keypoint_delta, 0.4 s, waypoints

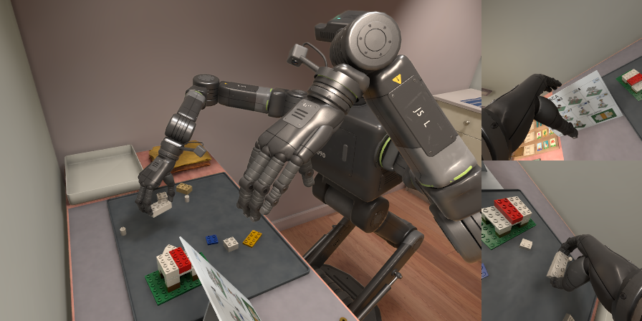R -217 550 729, 0 100 0, -66 0 -75, 58, tips 15 11 124, 24 84 125, 6 84 125, -10 43 56, -22 42 50. L 61 260 381, 0 100 0, 84 0 54, 96, tips 15 12 123, 21 -106 124, 4 -106 125, -13 -107 122, -28 -104 102. Base. Camera 656, 1 48 88, 100 -2 0

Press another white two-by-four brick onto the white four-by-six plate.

R543489444465499503536499497t502533493i499482498m499483496r500500500l500500500 L500500500500500500500500500 B500500500
